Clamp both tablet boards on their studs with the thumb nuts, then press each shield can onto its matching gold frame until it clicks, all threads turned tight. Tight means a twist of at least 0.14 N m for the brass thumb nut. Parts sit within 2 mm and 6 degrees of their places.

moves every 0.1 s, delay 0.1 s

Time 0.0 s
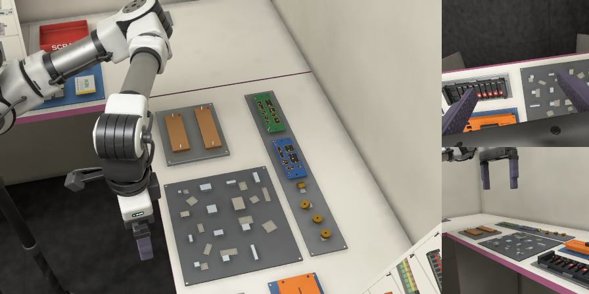C547 R458693378500600500469500595110e457646468

hold
B505498500
B516492500
B530485500
B537481500
B533483500
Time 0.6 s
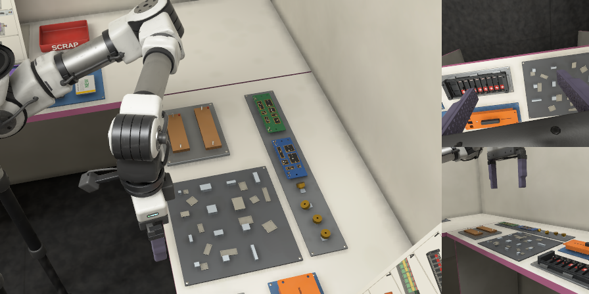C547 R467693376501600500469500595110e463646467

B520490500
hold
hold
hold
hold
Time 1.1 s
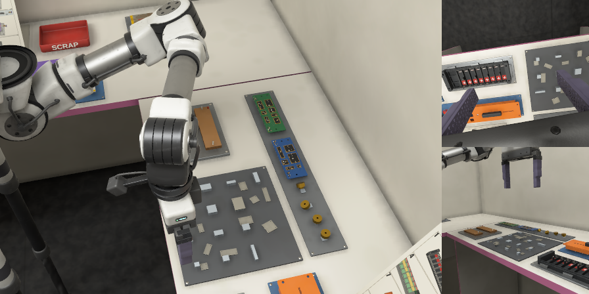C547 R475693375500600500469500595110e473646465

hold
hold
R501500502500499500500
R506505510500496500500
R513510521500491500500
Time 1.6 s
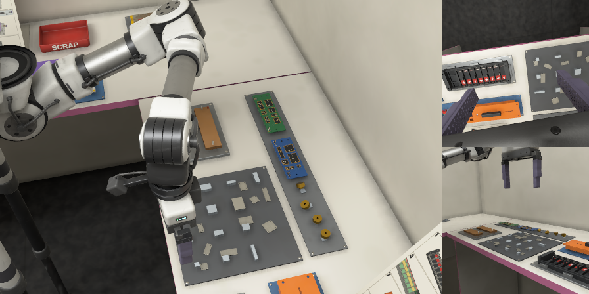C547 R476693376500600500468500595110e473646466

R520514532500486500500
R525517540500483500500
R527519543500482500500
R527519543500482500500
R527519543500481500500
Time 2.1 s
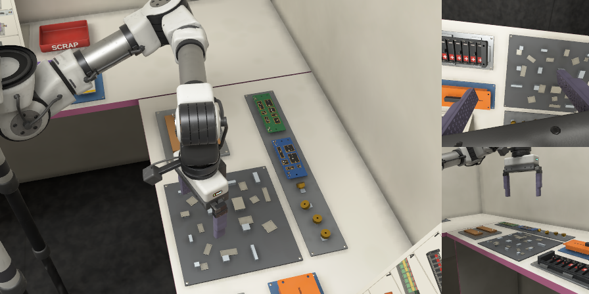C547 R487701394500600500443500582110e468650481

R528519543500481500500
R528520543500481500500
R527519544501482500500
R527519544501482500500
R527519543500481500500
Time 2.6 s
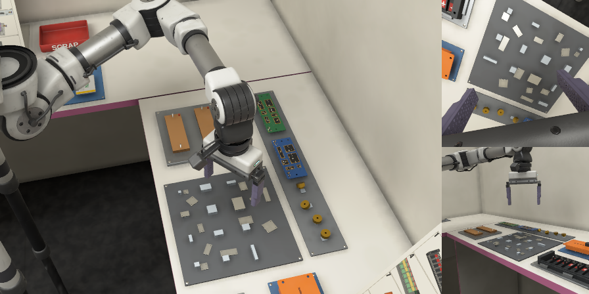C547 R502711417500600500419500559110e459656496

R527519543500481499500
R527519544500481499500
R527519543500482500500
R528519543500482500500
R528520543501481500500
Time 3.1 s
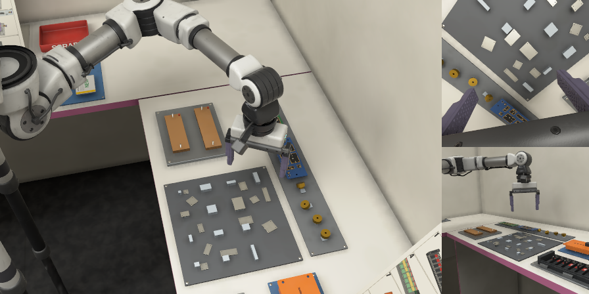C547 R517723442500600499403500525110e452662505

R527519543501481500500
R527519543501481499500
R527519544500482499500
R527519543500482499500
R526518541500483500500
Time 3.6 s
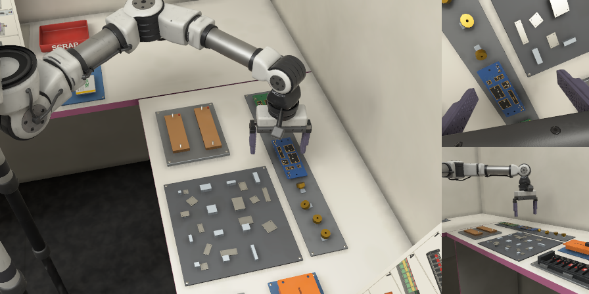C547 R530732463500600499400500495110e451667507

R521515532501486500500
R515510523501490499500
R508505512501495499500
hold
R500500499500500500500
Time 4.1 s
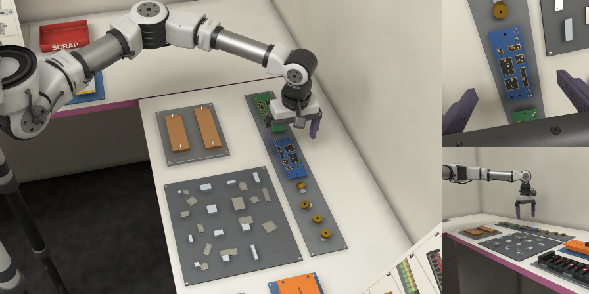C547 R538737475500600500403500476110e453671505

hold
R501501499500500500462
R503506494
R505513490500501500500
R504520492
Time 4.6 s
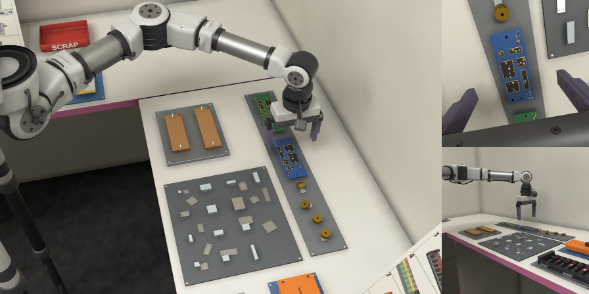C547 R539739474500600500403500476110e454671505

R502524497
R500524499
R500522500
R500518500
R500515500
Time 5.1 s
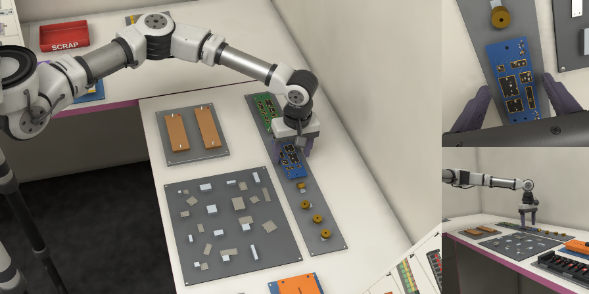C547 R540751472500600500403500477072e456678503

R500508500
R500502500
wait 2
R500500500500500500460
R500500500500500500460
R500500500500500500460
hold
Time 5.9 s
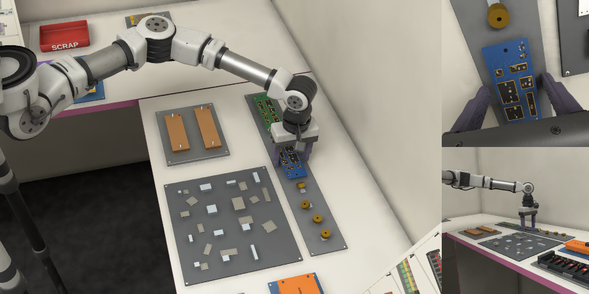C547 R540754472500600500403500477072e456679503

R500500500500500500460
R500500500500500500490
R500499500500500500490
R500494500500500500490
R498488501
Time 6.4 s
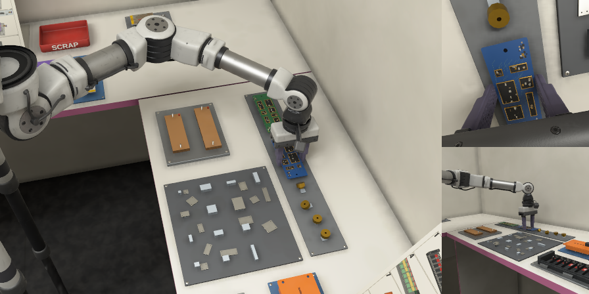C547 R540753472500600500403500477053e456679503

R489482504
R478480509
R465486513
R456494516
R452500518
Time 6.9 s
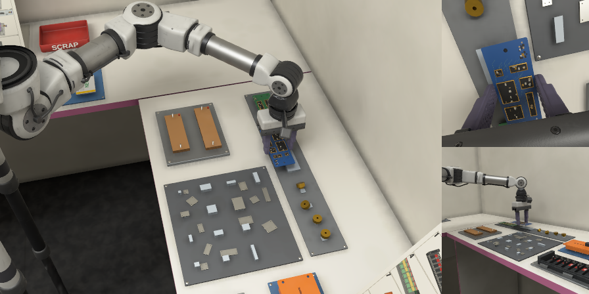C547 R529745476501600500403501477053e448674510

R451500519e456498526
R451500519e454501524
R451500518e453498521
R452500518
R451502518
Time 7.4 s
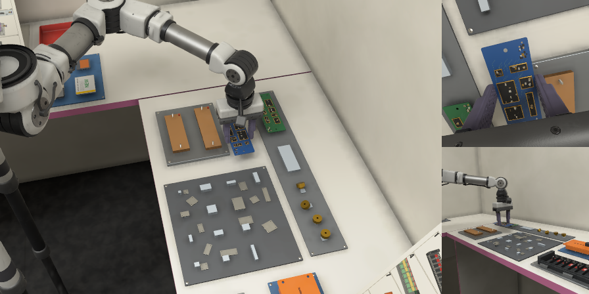C547 R501745487501600500403501477053e420672525

R453500518
R455500517
R463500513
R474500509
R487500505
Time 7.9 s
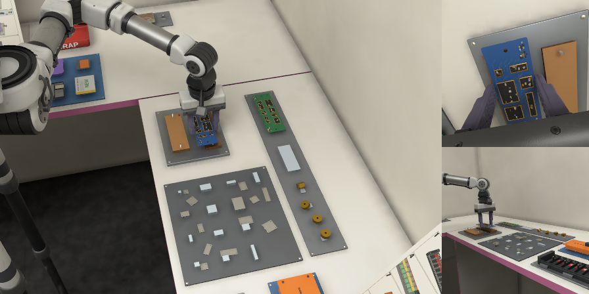C547 R481745494500600500403500477053e398669529

hold
hold
hold
R490500500
R479501500
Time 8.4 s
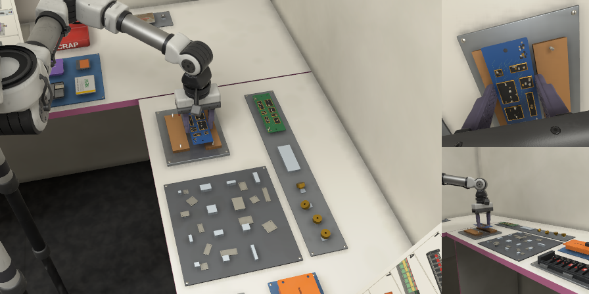C547 R479746495500600500403500477053e397669529

R471501501
R470502501499500500500
R476505500
R484509500
R492509500
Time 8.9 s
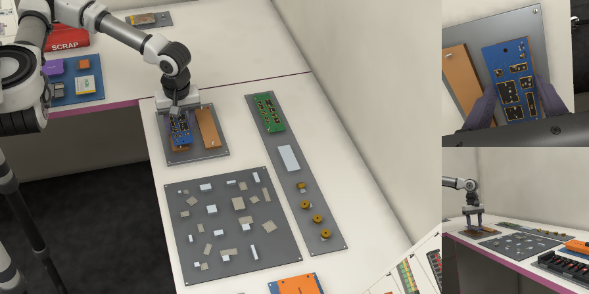C547 R466747495500600500403500477053e384668528

R497507500
R500506500
R500506500
R500506500
R500506500
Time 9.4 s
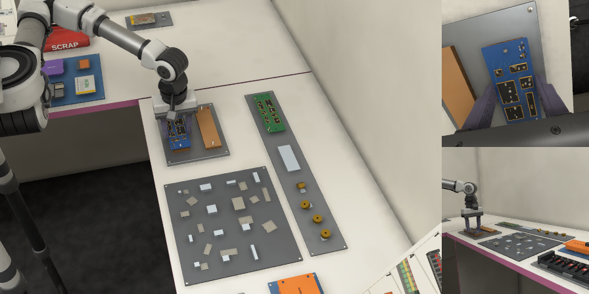C547 R465751495500600500403500477053e383670528

hold
hold
R500502500500500500517
hold
hold
hold
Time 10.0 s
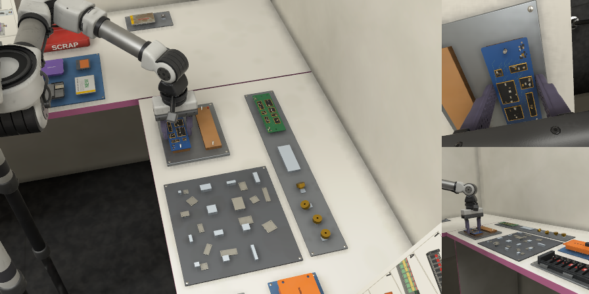C547 R465752495500600500403500477070e383671528

hold
R500499500
R500498500
R500489500
R503480501e497493500
R515480505
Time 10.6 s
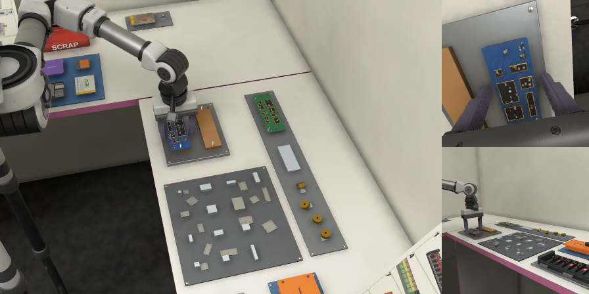C547 R465749495500600500403500477070e383669528

R530486510
R542494513500500500500
R548498515
R550500516
R550500517
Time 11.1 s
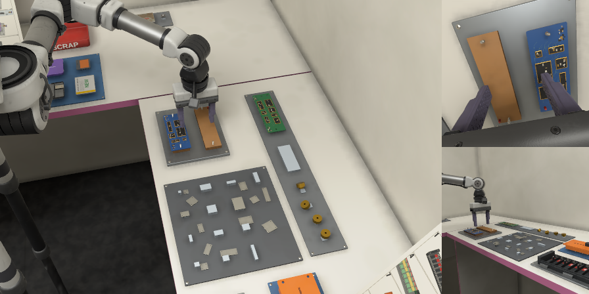C547 R481744500500600500403500477070e396669529

R550500517
R551500517
R551500516
R550500516
R550500517
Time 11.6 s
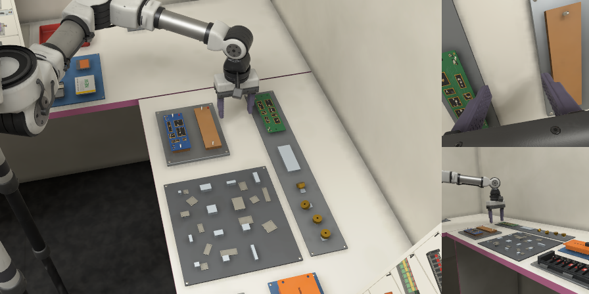C547 R510744510499600499403499477070e423672523

R548501516501500499500
R538503513
R526504509
R513503505
hold
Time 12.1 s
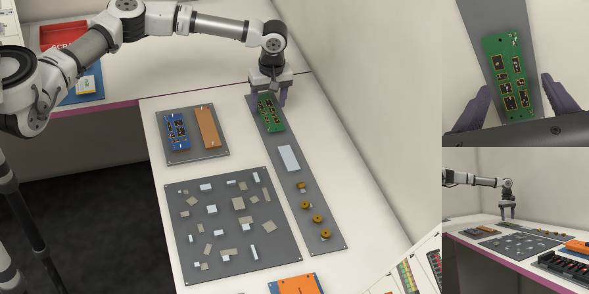C547 R529745516500600499403500477070e439675516

hold
hold
hold
hold
hold
R500510500
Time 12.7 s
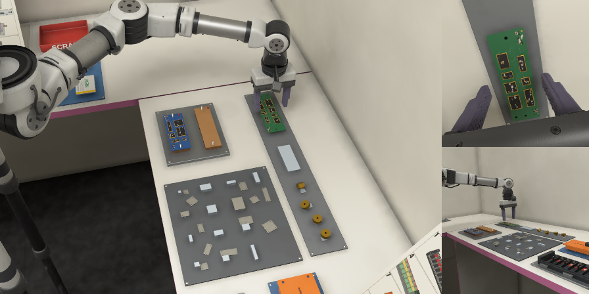C547 R529745516500600500403500477070e439675516

R500519501
R500521501
R500516500
R500509499
hold
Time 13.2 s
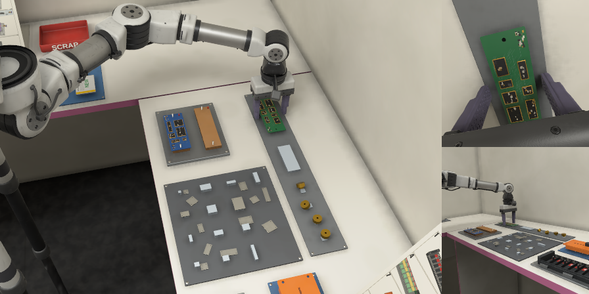C547 R529753516500600500403500477070e440679516

hold
R499500500
R499500500500500500460
R500500500500500500460
R500500500500500500460
hold
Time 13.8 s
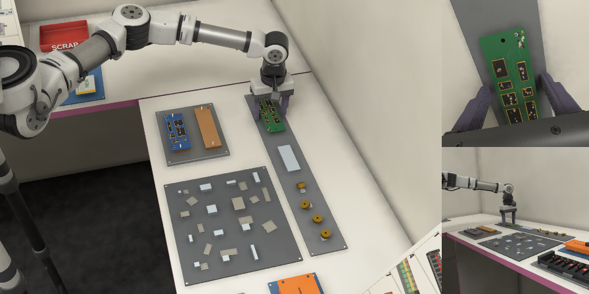C547 R529754516500600500403500477060e439679516

R500500500500500500460
R500500500500500500490
R500499500500500500490
R500494500500500500490
R499488499
R490482494
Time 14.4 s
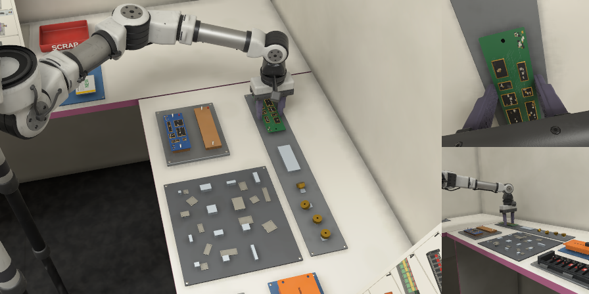C547 R529752516500600500403500477051e439678516

R479480487
R467487479
R459495473e466494516
R456500471e464498515
R458500472
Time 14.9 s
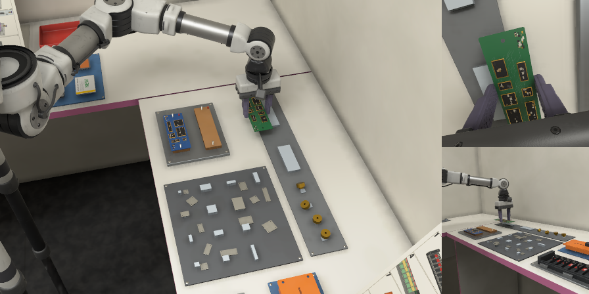C547 R517746508501600501403501477051e428673522

R466500478
R475501484
R487501491
hold
hold
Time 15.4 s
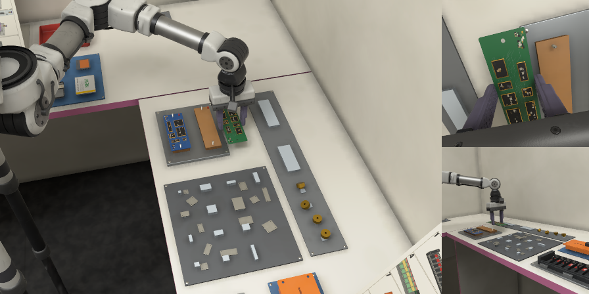C547 R501746498501600500403501477051e416672526

R500500500
R498500500
R489500502
R479500503
R471500505
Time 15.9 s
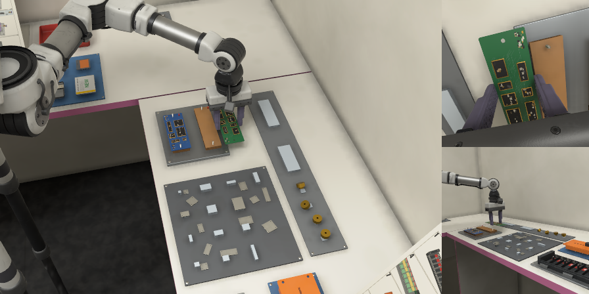C547 R498746498500600500403500477051e414672526

R468501505
R474506504
R482509503
R492509501
R497507500
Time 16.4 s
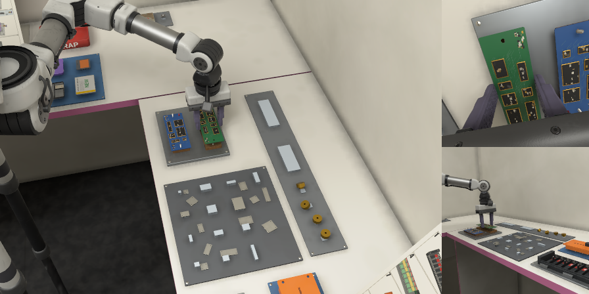C547 R486748501500600500403500477051e401671528

R500506500
R500506500
R500506500
R500506500
hold
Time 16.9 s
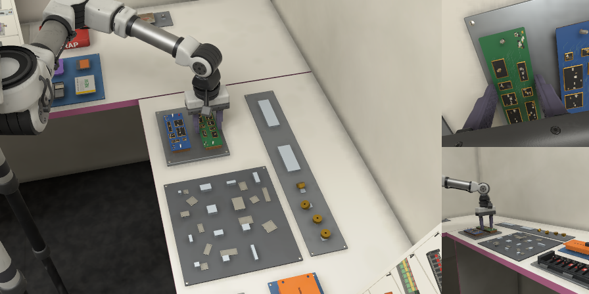C547 R486752501500600500403500477051e401673528

hold
R500502500500500500513
hold
hold
hold
R500499500
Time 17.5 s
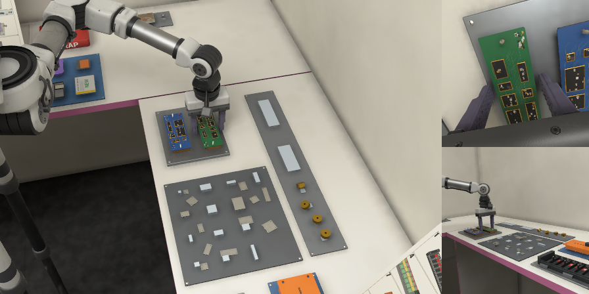C547 R486753501500600500403500477064e401673528

R500496500
R500492500
R500488500
R500487500
R500492500
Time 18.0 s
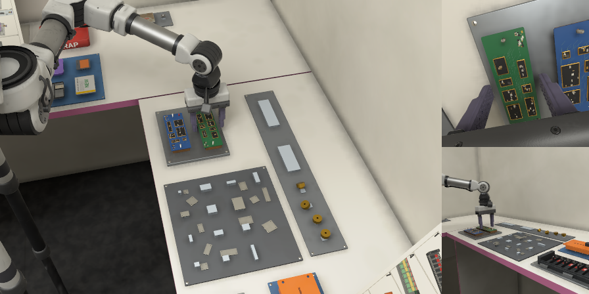C547 R486748501500600500403500477064e401671528

hold
R500500500
hold
R502499499500500500470
R510494493
R520489486499499500500
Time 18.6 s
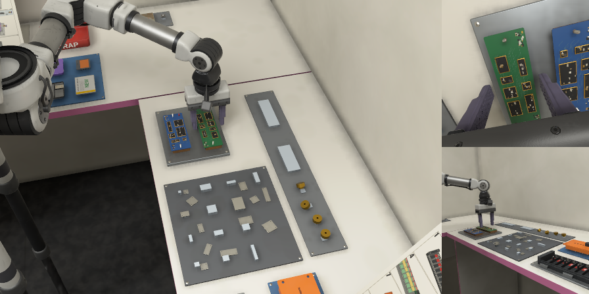C547 R486747500500600500403500477064e401670528

R533491475495498499500
R543497467491498497500
R548500462487498495500
R549500460483497494500
R549499460481497494500
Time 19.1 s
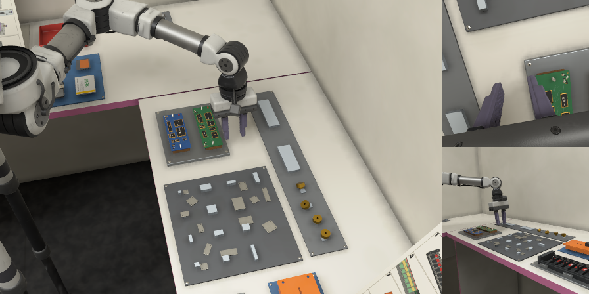C547 R508744483506598482404501473034e420677525

R549498461481498494500
R549498461481498493500
R549498461481498493500
R549499461481498494500
R546502464482498494500
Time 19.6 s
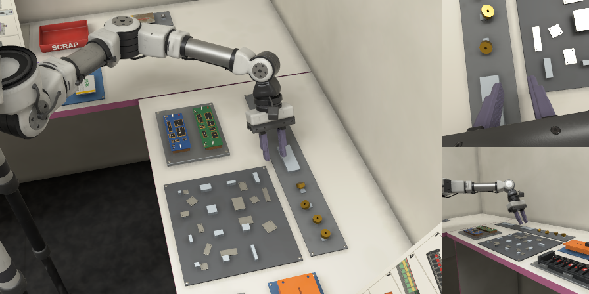C547 R531743464515587454405501469034e433688518

R533511474484498495500
R518517485487498495500
R507513494492499496500
hold
hold
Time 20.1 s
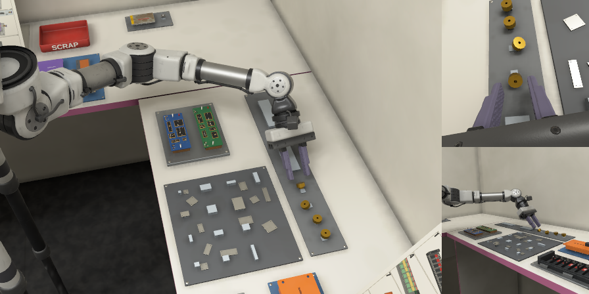C547 R543748454522574436406500467034e441702510

hold
R501505497502503496500
R503509493503506492500
R503511492502505493500
R503509493
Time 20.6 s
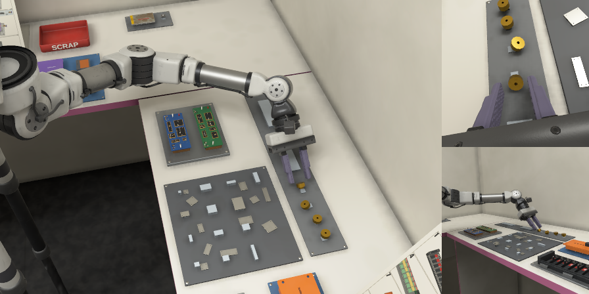C547 R544751452525573437404509473034e441704509

R502505496
hold
R500500500
hold
R500500500500500500466
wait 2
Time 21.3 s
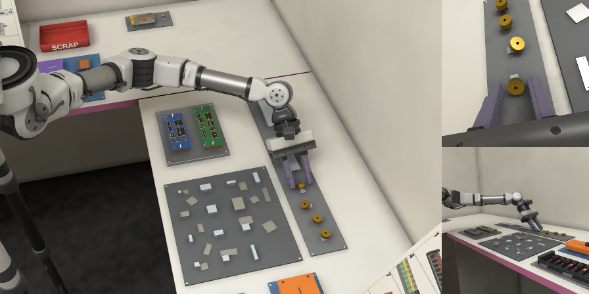C547 R545753451525573437404509473024e441705509

hold
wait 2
R500499500
R500495500
R499489500501500500500
R497477502503497504500
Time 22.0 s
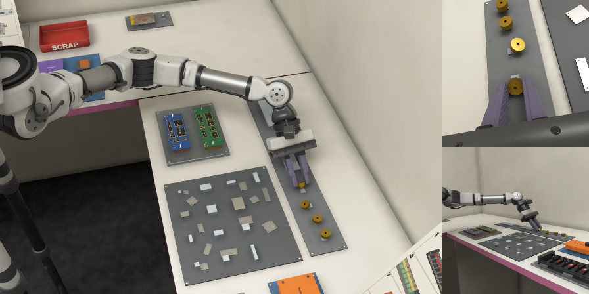C547 R544750451525574437404509473021e441704509

R493469505504492509500
R486475509504482517500
R480489513504472524500
R477498515503466526500
R476501515504464525500e490475510
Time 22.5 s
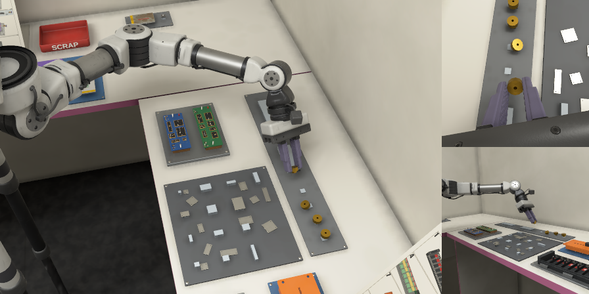C547 R538741455521584449418487445021e440691514

R476502515505463524500
R476502515505462523500
R476501516505461520500
R476501515506461519500
R476501515508460517500
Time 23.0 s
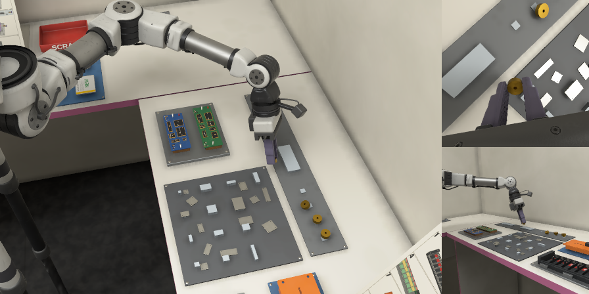C547 R525742463513594469480471406021e435677518

R476501515508460516500
R476500516509459513500
R476500516509459512500
R476500515510458510500
R476500515510458508500
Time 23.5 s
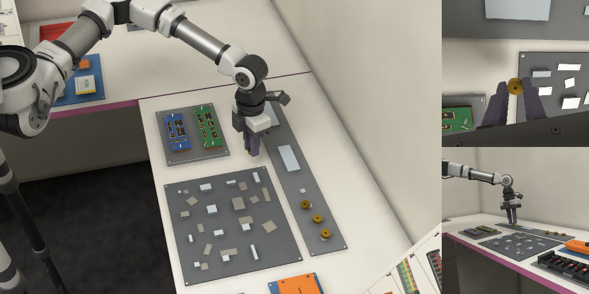C547 R512742472503600492560492421021e432660518

R476500514507458505500
R476500513504458503500
R477500512501458501500e481491506
R477500512500458500500
R477500512500458500500
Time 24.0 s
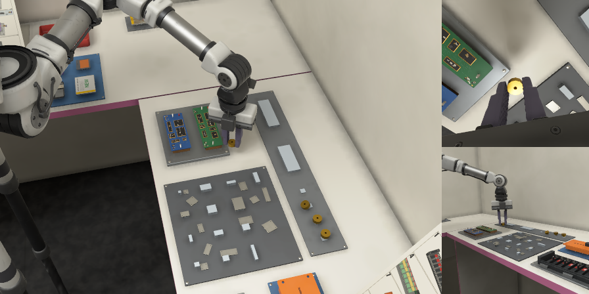C547 R499742479501600500599499484021e424652520

R478499512500459501500
R480500510500463501500
R483500509500469500500
R490500506500482500500
R497500502500493500500
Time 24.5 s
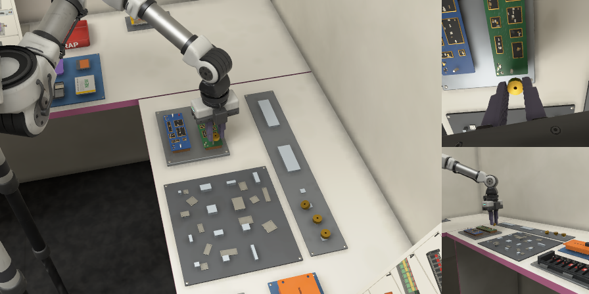C547 R490742484500600500591500541021e416647521

hold
R500500500
R499500501
R498505503
R498509505
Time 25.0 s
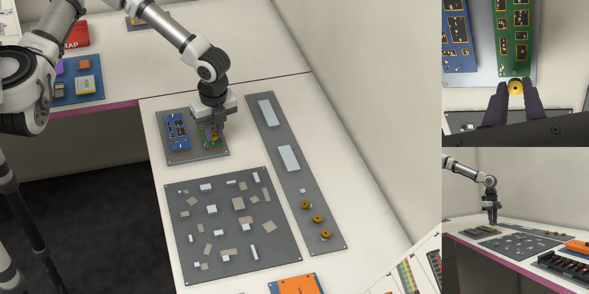C547 R490743484500600500591500542021e416647521

R498510505
R499507502
R500506500
R500506499
R500506500
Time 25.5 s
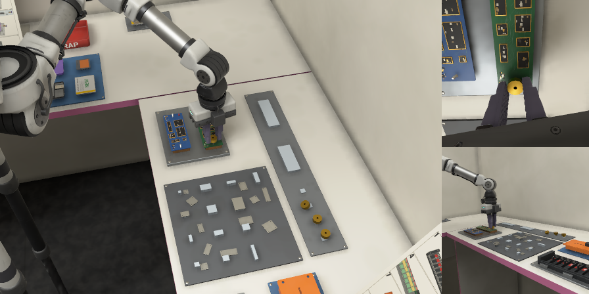C547 R489747486500600500591500542021e416649522

R500505500
R500503500
hold
hold
R500502500500512500500
R500502500500525500500
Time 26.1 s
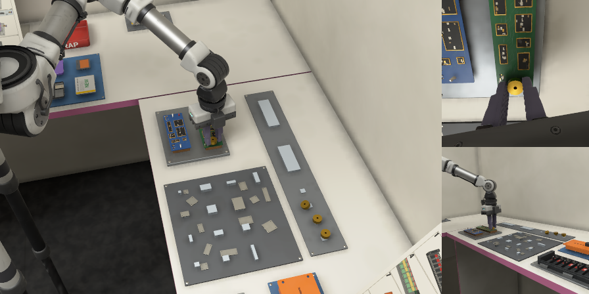C547 R489748486500600500591500542021e416650522

R500502500500540500500
R500502500500551500500
R500502500500557500500
R500502500500558500500
R500502500500558500500
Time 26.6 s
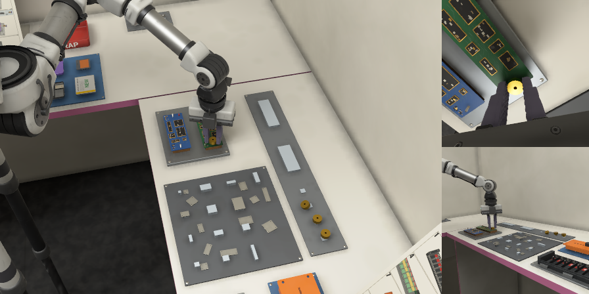C547 R489748486500600500596500471021e415652523

R500502500500558500500
R500502500500558500500
R500502500500558500500
R500502500500558500500
R500502500500558500500
